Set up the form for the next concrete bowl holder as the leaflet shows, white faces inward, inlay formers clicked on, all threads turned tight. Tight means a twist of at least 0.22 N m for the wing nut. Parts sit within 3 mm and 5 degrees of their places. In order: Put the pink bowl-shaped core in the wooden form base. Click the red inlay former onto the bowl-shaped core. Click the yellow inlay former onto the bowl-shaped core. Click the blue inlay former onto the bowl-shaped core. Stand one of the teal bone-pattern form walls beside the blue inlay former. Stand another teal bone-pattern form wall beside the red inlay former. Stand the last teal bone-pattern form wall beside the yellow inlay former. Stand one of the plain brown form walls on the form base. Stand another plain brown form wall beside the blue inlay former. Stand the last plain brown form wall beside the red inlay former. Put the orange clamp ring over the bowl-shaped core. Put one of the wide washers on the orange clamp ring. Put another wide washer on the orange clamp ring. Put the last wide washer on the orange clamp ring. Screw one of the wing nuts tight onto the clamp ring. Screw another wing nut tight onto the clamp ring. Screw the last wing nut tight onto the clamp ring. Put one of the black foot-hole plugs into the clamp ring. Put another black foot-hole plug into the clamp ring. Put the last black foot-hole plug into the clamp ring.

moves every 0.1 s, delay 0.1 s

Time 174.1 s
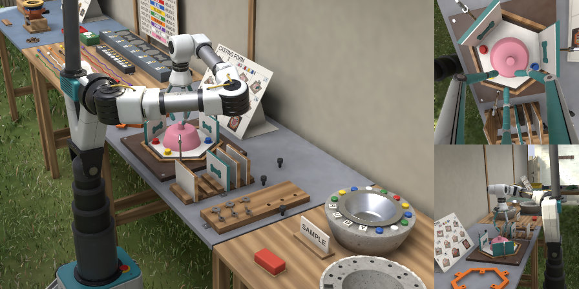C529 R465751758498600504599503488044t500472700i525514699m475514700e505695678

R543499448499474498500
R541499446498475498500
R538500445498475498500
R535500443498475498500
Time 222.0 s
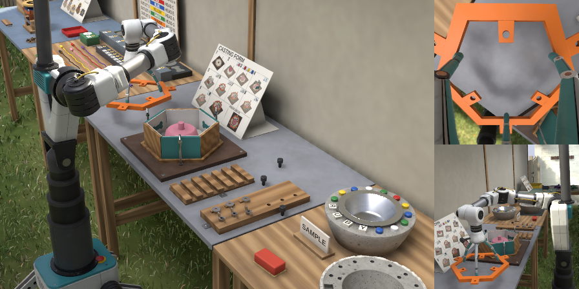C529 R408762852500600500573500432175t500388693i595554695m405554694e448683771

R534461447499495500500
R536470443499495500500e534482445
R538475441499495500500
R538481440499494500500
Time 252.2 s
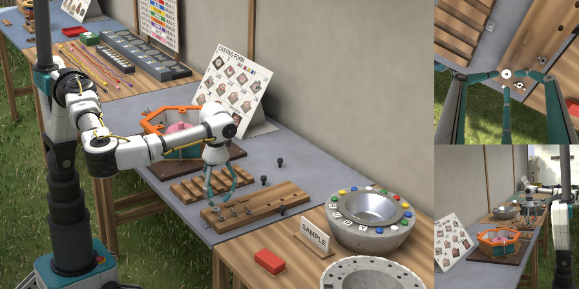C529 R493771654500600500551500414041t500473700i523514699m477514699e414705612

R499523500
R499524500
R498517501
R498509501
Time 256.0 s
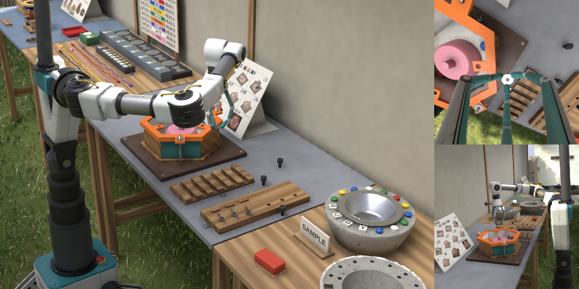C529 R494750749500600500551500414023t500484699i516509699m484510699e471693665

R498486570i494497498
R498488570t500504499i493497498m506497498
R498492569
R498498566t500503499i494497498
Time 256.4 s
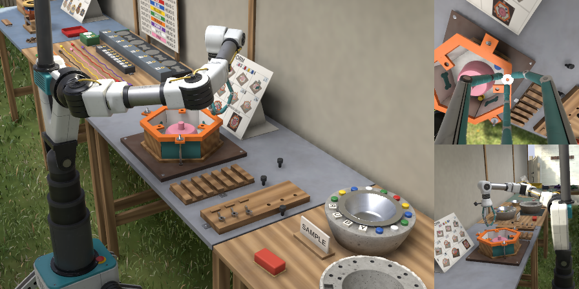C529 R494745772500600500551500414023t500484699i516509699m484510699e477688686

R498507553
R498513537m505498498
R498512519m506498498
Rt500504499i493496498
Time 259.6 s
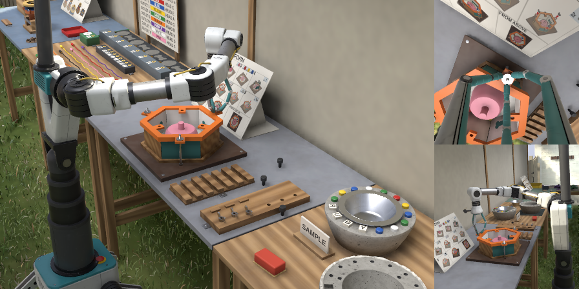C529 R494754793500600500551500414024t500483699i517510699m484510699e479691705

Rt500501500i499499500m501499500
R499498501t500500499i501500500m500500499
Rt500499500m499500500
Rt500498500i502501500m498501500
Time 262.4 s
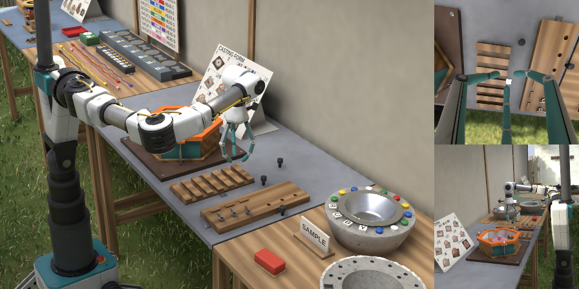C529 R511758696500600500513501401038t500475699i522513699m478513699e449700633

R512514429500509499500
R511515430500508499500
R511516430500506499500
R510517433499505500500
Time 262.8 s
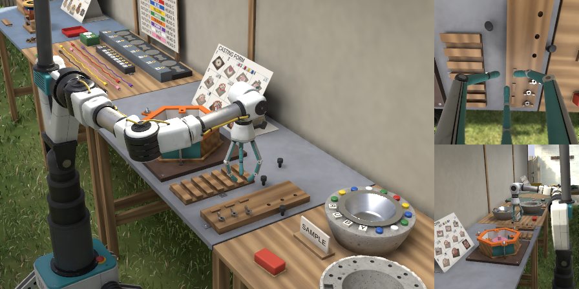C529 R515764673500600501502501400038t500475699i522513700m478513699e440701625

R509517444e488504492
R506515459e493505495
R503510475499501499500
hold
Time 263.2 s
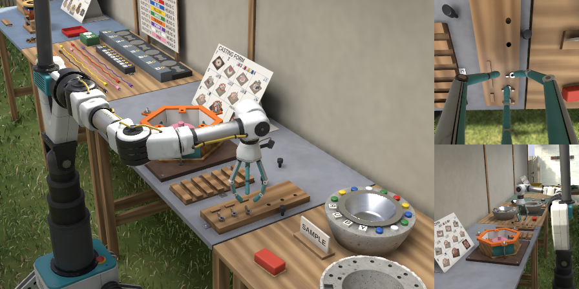C529 R518770653499600500498500400038t500475699i522513700m478513699e435702622

hold
hold
hold
hold
hold
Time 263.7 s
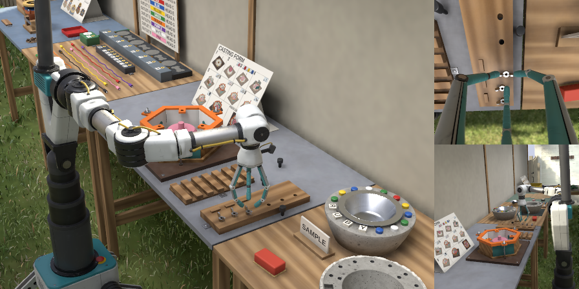C529 R519771650500600500498500400038t500475699i522513700m478513699e434703621

R498506501
R498514501
R498521501
R499523501
R499516500
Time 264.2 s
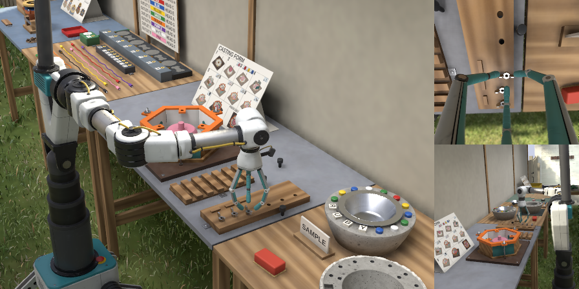C529 R519775650500600500498500400038t500475699i522513700m478513699e434703621

R499508500
R498502501
hold
R498499501
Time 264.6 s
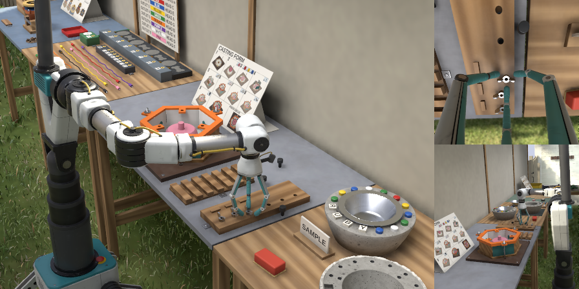C529 R519779650500600500498500400038t500475699i522513700m478513699e434703621

hold
Rt500505500i496498500m504498500
hold
Ri496498500m504497500
Rt500504500i496497500m504497500
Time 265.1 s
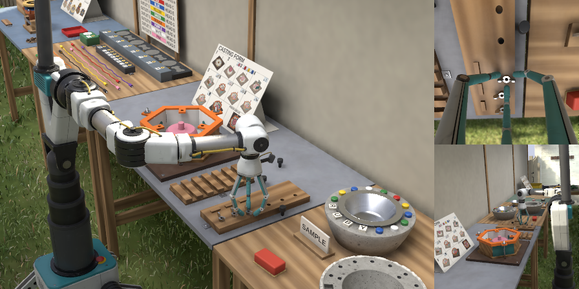C529 R519780650500600500498500400031t500479699i519511699m481511699e434703621

Rt500504500i496497500
Rt500504500i496497500m504498500
Rt500504500i496498500m504498500
Rt500504500i496498500m504498500
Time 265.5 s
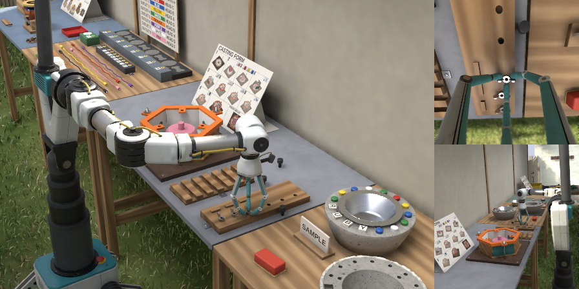C529 R519780650500600500498500400020t500484699i514508699m485508699e434703621

Rt500505500i496498500m504498500
Rt500499500i495498500m499500500
Rt500501499i498499499m502498499
Rt500508497i490495496m510494496
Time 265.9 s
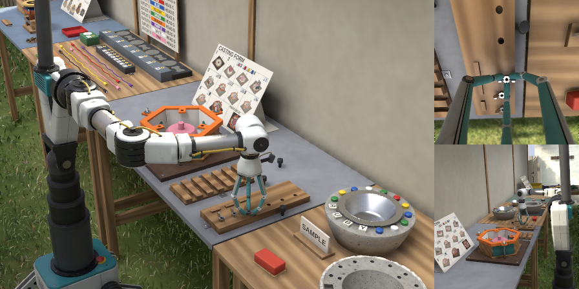C529 R519780650500600500498500400016t500486700i511506700m487508700e434703621

Rt500513495i485492493m517491493
Rt500512496m516491494
R498493501i486491494
R497484502m515490494
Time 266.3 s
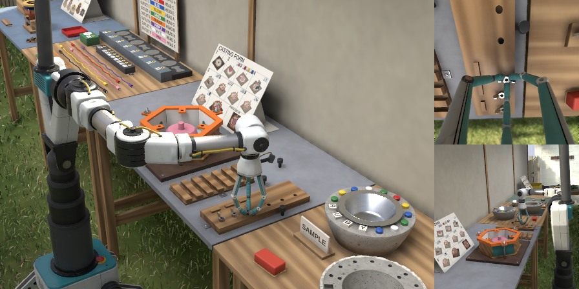C529 R519780650500600500498500400012t500488698i510506699m488508699e434703621

R491476511t500511497i486490494
R480471526t500512496i485490493m516489493
R471470539
R465471548i484490493
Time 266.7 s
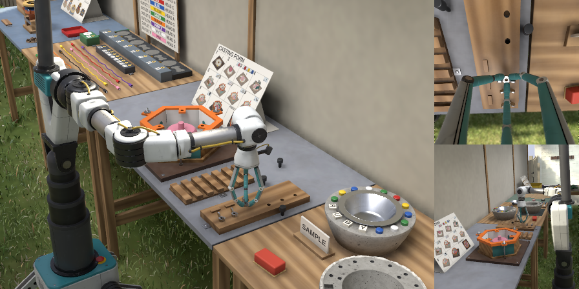C529 R516773655500600500498500400012t500487699i510506699m489507699e433703621

R462472551t500514495i483490493m518489493
R461474553t500516495i482489492m520488492
R460475553t500516494m520487491
R460475553i481488492
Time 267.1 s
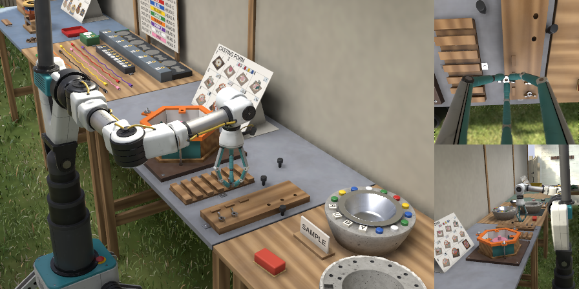C529 R504764672501600499498499400012t500488699i509506699m489507699e431702620

R460476554
R460477553
R460477554
R460477554
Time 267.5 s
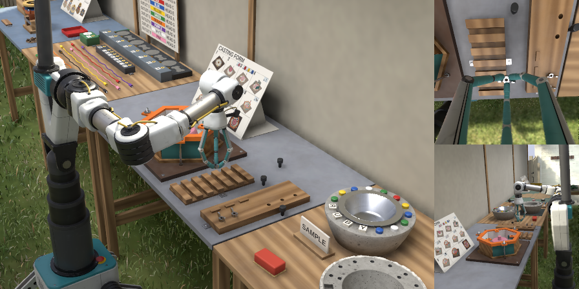C529 R490756691501600499498499400012t500488699i509506699m489507699e436701623

R460478554
R460479554
R460480554
R460481554
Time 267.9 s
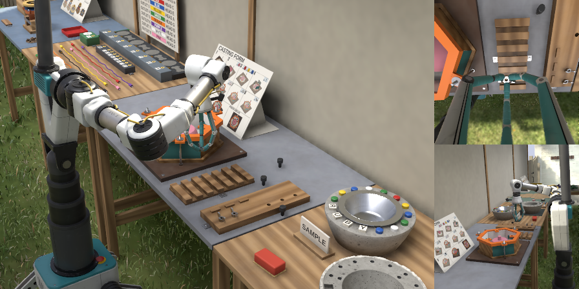C529 R479750707501600500498500400012t500488699i509506699m489507699e443701628

R459484554
R460487554
R464494548
R472501537e518486523
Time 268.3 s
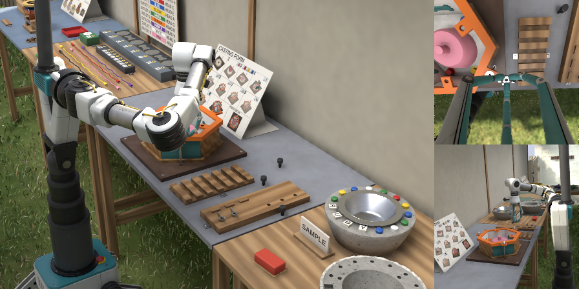C529 R467745725501600499498499400012t500488699i509506699m489507699e456700640

R481506524
R489504512
hold
R498500502i482487492m520486491
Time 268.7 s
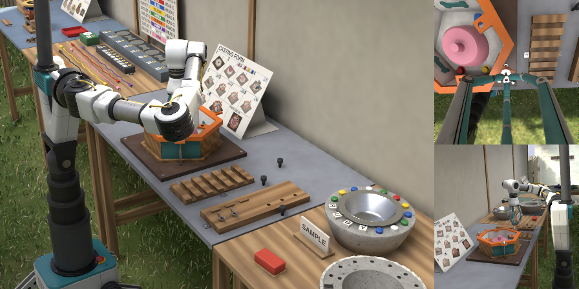C529 R461747733501600499498499400012t500488699i509506699m489507699e462697648

hold
R498499500
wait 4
R499501500
R499504500
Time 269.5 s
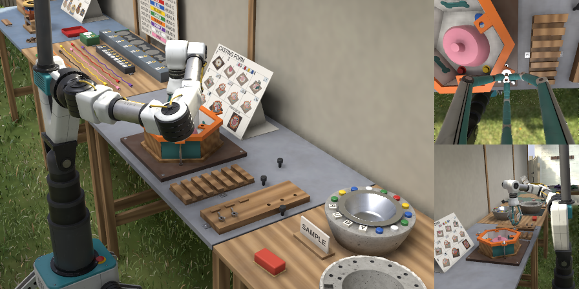C529 R461747733500600500498500400012t500488699i510506699m489507699e462697648

R499506500
R499506500
R499506500
R499506500
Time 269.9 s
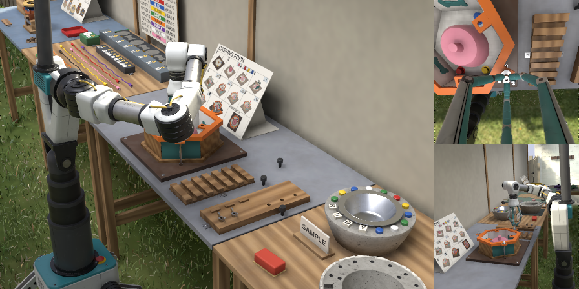C529 R461749733500600500498500400012t500488699i510506699m489507699e461697647

R498506501
R498506501
R498506501
R499505500
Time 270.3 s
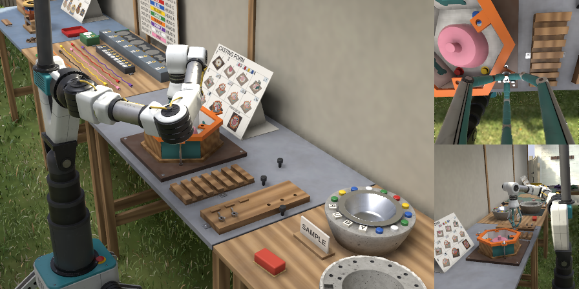C529 R461751733500600500498500400012t500488699i510506699m489507699e461698647

hold
Rm519485491
hold
hold
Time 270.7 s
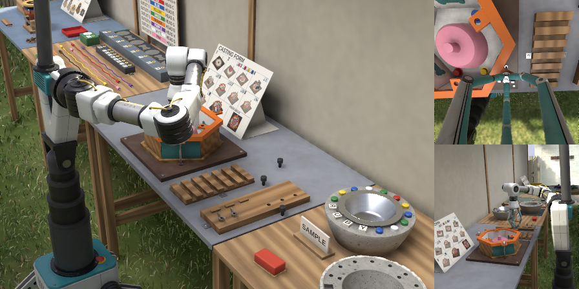C529 R461752733500600500498500400013t500487699i510505699m488507699e461699647

Rt500511496i489492495m513491494
R499498501t500503499i497498499m503498499
Rt500499500i501500500m499500500
R500498499t500499500i501501500m499501500
R505496491500499500500t500498500i502501500m499501500
R512493482500498500500t500498500i502501500m499501500
R514493476500497500500t500494500i508504500m495503500
R511495474500497500500t500488500i512507500m490506500
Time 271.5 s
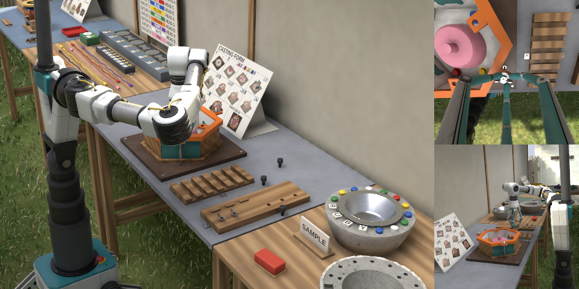C529 R463752731500600500499500400019t500482699i512507699m486508699e459699644

R504498476500497500500t500485500i513508500m488507500
R497499478500497500500t500492500
R489499482500497500500
R483498486500497499500
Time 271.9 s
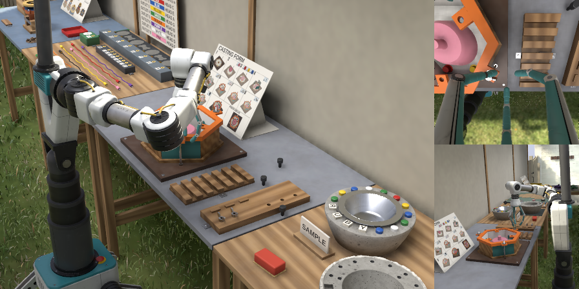C529 R465751722500600500502500400048t500468699i526515699m474515699e453699637

R478498494500497500500i501500500
R477499501500496500500
R479499510
R483499517499496500500
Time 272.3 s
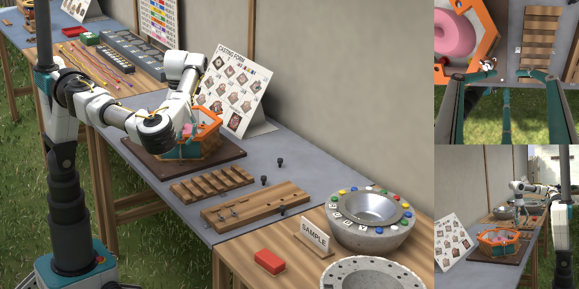C529 R460751719500600500505500400050t500469699i527515699m473516699e450700634

R490499522499496500500
R498499524
R507499522500497500500t500497501
R514499518501497500500t500496501
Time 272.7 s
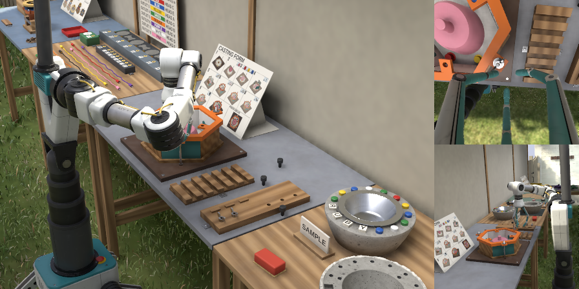C529 R457751725500600499509499400047t500472699i527515699m473516699e455699640

R519499511501496500500t500495501
R522499504500497500500
R521499495500497500500t500496501
R519499487500497499500
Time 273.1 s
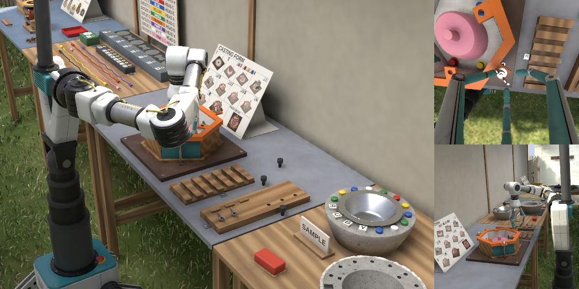C529 R463751729500600500514500401051t500467700i527515699m473516699e458699643

R512499480500497499500
R504499477500497499500t500503499
R495499478500497500500
R487499481500497500500t500506499
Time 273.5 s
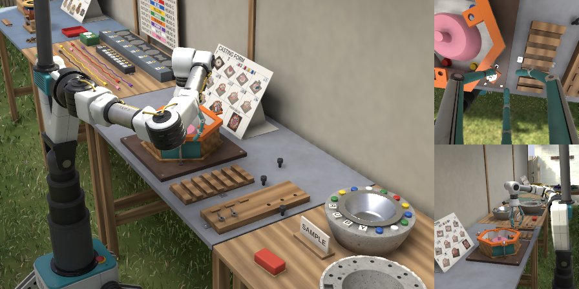C529 R467751723500600500517500401053t500464700i527515699m473516699e453700637

R481499488500497500500t500506499
R477499495500497500500t500506499
R477499504500497500500t500504499
R479499512499496500500
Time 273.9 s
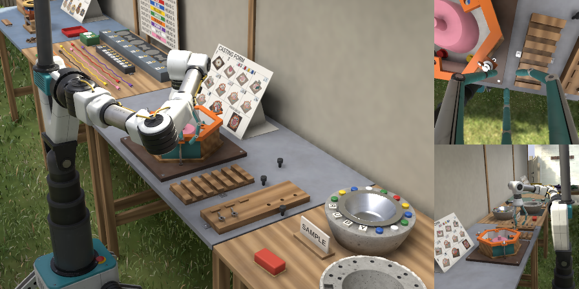C529 R463751719500600500520500402049t500469699i527515699m473516699e450700634

R485499519
R492499523500496500500t500498501e516496517
R501499524500497500500t500496501
R509498522500497500500t500494501
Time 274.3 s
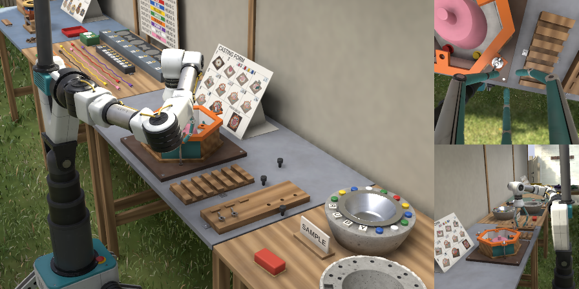C529 R458751723500600500524500403046t500474698i527515699m473516699e454700638

R516498517500497500500t500493501
R520498510500497500500t500493501
R522499500501497500500
R521499492501497500500
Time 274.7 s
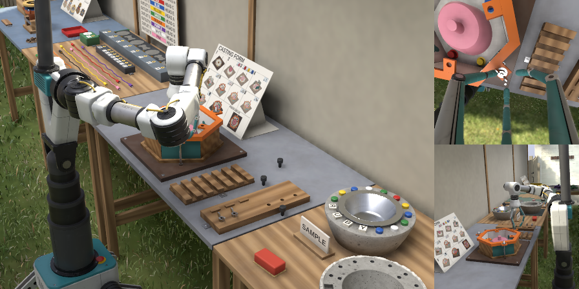C529 R463751729500600499528500404051t500467700i527515699m473516699e459699644

R517499485500497499500
R510499480500497499500t500502500
R501499478500497499500t500504500
R493499479500497500500t500505499
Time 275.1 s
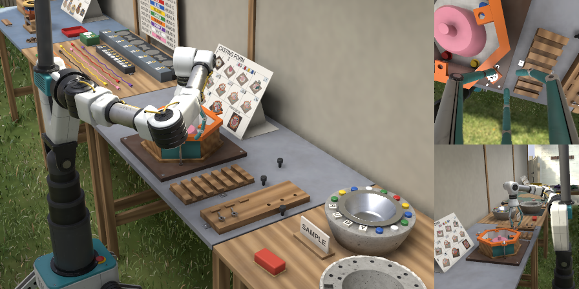C529 R468751726500600500531500405053t500463700i527515699m473516699e456699641

R485499483500497500500t500507499
R480500489500497500500t500507499
R477499497499496500500t500506499
R477499505499496500500t500503500
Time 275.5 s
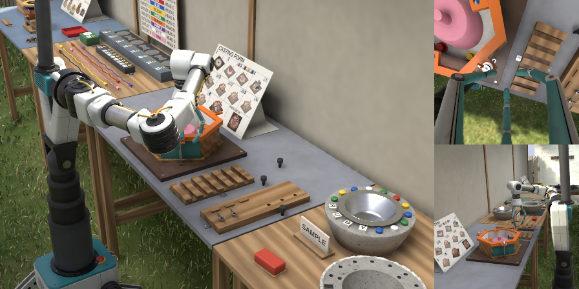C529 R465751720500600500534500406050t500469699i527515699m473516699e451700635

R480499514500496500500
R486499521500497500500t500497501
R494499524500497500500t500495501
R502499524500497500500t500494501
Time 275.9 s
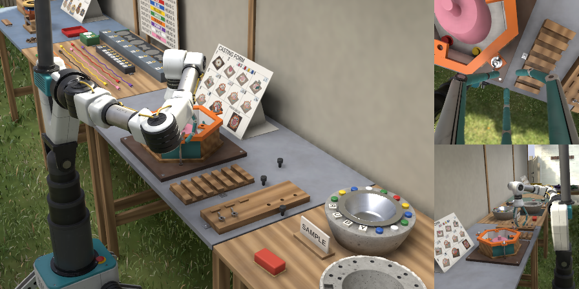C529 R459751722500600500538500407046t500474699i527515699m473516699e453700637

R511499521500497500500t500493501
R517499515500497500500t500493501
R521499507500497500500
R523499499500497500500
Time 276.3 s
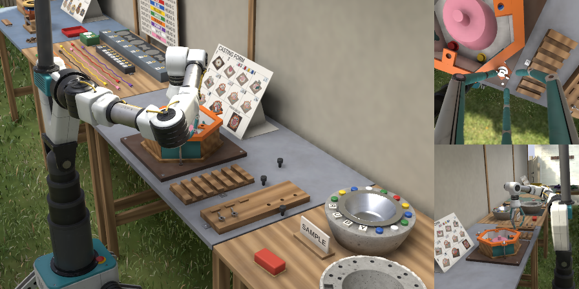C529 R462751729500600500541500409050t500469700i527515699m473516699e459700644

R520499490500497499500
R515499484500497499500
R507499479500497499500t500503499
R499499478500497500500t500505499
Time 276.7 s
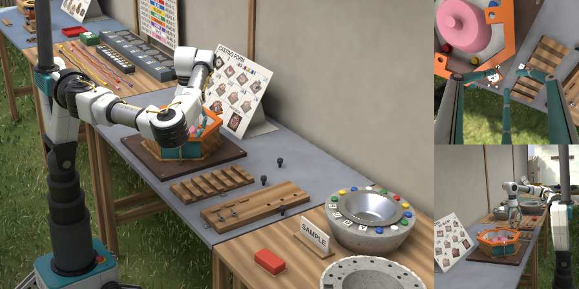C529 R469751727500600500544500410053t500463700i527515699m473516699e458700643

R491499480500497500500t500506499
R484499484500497500500t500507499
R479499491500496500500t500506499
R476499499500496500500t500504499
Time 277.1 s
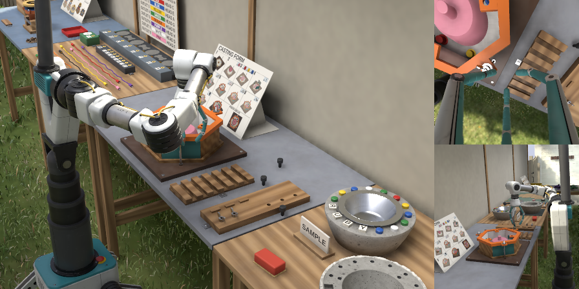C529 R468751721500600500547500412051t500467700i527515699m473516699e453701636

R478499508500496500500
R482499516500497500500t500499500e509496510
R489499522500497500500t500497501e513495515
R496499525500497500500t500495501
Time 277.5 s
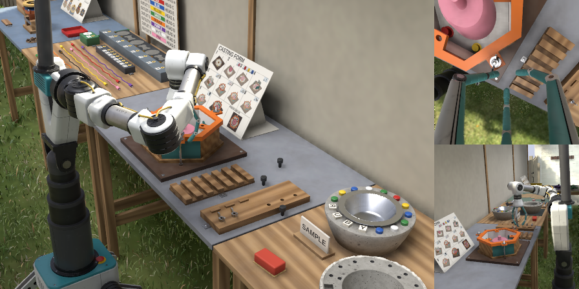C529 R461752722500600500551500414046t500474698i527515699m473516699e453700637

R505499524500497500500t500494501
R512499520500497500500t500493501
R518499513500497500500t500494501
R522498506500497500500t500495501
